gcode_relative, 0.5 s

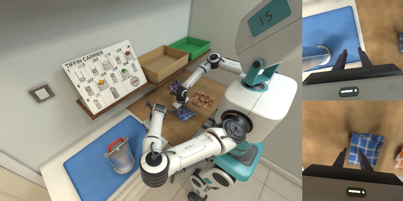R 420 -17 29, -1 -6 -100, -13 -99 6, 46. L 435 302 156, 34 -2 -94, -6 -100 0, 46. Base. Camera 30 641 900, 54 -49 -69, -70 -71 -5

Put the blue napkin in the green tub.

T1 G91 G1 X0.0 Y1.3 Z-16.1 A-0.4 B-0.1 C0.0 S46.1
